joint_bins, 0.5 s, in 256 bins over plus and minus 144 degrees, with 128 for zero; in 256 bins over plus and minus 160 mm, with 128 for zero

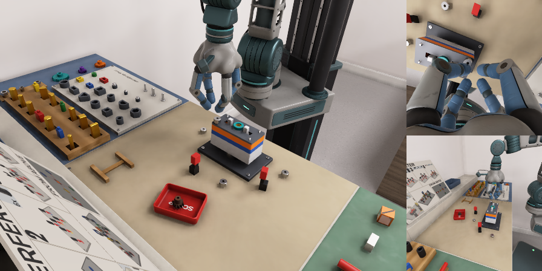R joints -47 15 -12 117 0 75 124, 400 262 142, 0 0 -100, -5 -100 0, 22, tips 0 -21 157, 20 0 157, 0 20 157, -20 0 157. Torso joints 518. Base. Camera 740 841 537, -38 -71 -60, -89 45 3

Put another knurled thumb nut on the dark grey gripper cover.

139 116 122 136 129 126 79 41 128 128 128 128 128 128 128 128 128 128 128 128 128 128 128 128
